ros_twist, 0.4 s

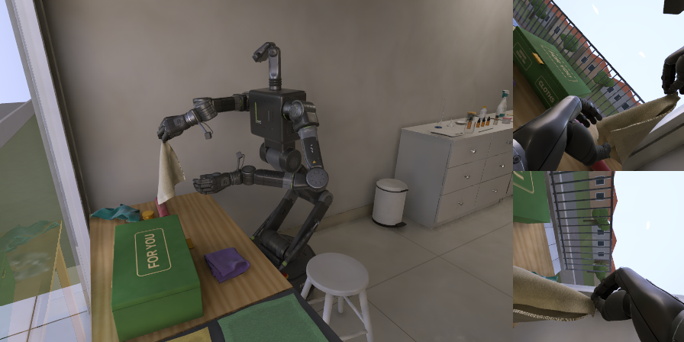R 601 10 1094, 21 -74 -64, 98 16 14, 0, tips 15 50 121, 22 54 125, 3 56 126, -13 49 122, -27 51 109. L 501 93 914, 58 -81 -9, -81 -58 0, 44, tips 15 -18 124, 21 -76 125, 4 -77 125, -12 -77 121, -28 -79 109. Base. Camera 1001 1274 1419, -53 -77 -35, -82 57 -1

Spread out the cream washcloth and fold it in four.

right_twist: {linear: {x: 0.000, y: 0.000, z: 0.000}, angular: {x: 0.00, y: 0.00, z: 0.00}}
right_gripper: {position: 0.000}
right_thumb: {thumb_x: 0.000, thumb_y: 0.000, thumb_z: 0.000}
right_index: {index_x: 0.000, index_y: 0.000, index_z: 0.000}
right_middle: {middle_x: 0.000, middle_y: 0.000, middle_z: 0.000}
right_ring: {ring_x: 0.000, ring_y: 0.000, ring_z: 0.000}
right_little: {little_x: 0.000, little_y: 0.000, little_z: 0.000}
left_twist: {linear: {x: 0.000, y: 0.000, z: 0.000}, angular: {x: 0.00, y: 0.00, z: 0.00}}
left_gripper: {position: 0.044}
left_thumb: {thumb_x: 0.000, thumb_y: 0.000, thumb_z: 0.000}
left_index: {index_x: 0.000, index_y: 0.000, index_z: 0.000}
left_middle: {middle_x: 0.000, middle_y: 0.000, middle_z: 0.000}
left_ring: {ring_x: 0.000, ring_y: 0.000, ring_z: 0.000}
left_little: {little_x: 0.000, little_y: 0.000, little_z: 0.000}
cmd_vel: {linear: {x: 0.000, y: 0.000}, angular: {z: 0.000}}
